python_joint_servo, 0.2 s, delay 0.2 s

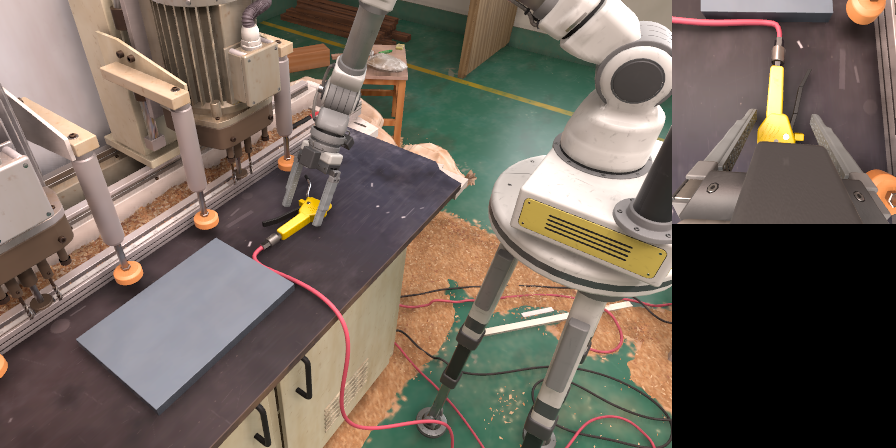R joints -14 57 -2 104 -106 -29 41, 486 211 20, 6 46 -89, 99 -11 0, 80. Torso joints 405. Camera -55 821 689, 45 -60 -66, -80 -60 0
arm.servo_j([-0.251, 0.998, -0.040, 1.815, -1.852, -0.501, 0.708])
arm.gripper.move(0.080)
torso.move(0.405)

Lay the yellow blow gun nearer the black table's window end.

arm.servo_j([-0.217, 0.988, -0.059, 1.841, -1.867, -0.518, 0.666])
